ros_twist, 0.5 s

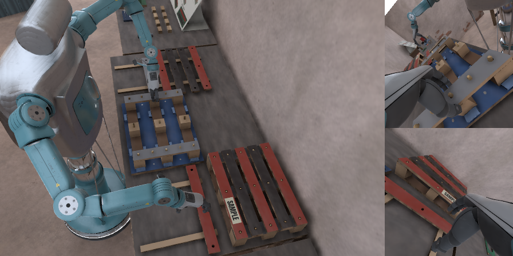R 580 -360 147, 0 0 -100, 98 20 0, 82, tips 15 -2 125, 21 95 126, 4 95 126. L 350 269 92, 1 1 -100, -28 96 0, 46, tips 15 -15 124, 21 -75 126, 4 -76 125. Base. Camera 557 -851 1245, 0 63 -78, 100 6 5

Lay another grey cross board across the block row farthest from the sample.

right_twist: {linear: {x: 0.000, y: 0.000, z: 0.000}, angular: {x: 0.00, y: 0.00, z: 0.00}}
right_gripper: {position: 0.082}
right_thumb: {thumb_x: 0.000, thumb_y: 0.000, thumb_z: 0.000}
right_index: {index_x: 0.000, index_y: 0.000, index_z: 0.000}
right_middle: {middle_x: 0.000, middle_y: 0.000, middle_z: 0.000}
left_twist: {linear: {x: -0.002, y: 0.005, z: 0.045}, angular: {x: 0.00, y: 0.00, z: 0.04}}
left_gripper: {position: 0.059}
left_thumb: {thumb_x: 0.000, thumb_y: 0.023, thumb_z: 0.000}
left_index: {index_x: 0.000, index_y: -0.022, index_z: 0.000}
left_middle: {middle_x: 0.000, middle_y: -0.020, middle_z: 0.001}
cmd_vel: {linear: {x: 0.000, y: 0.000}, angular: {z: 0.000}}
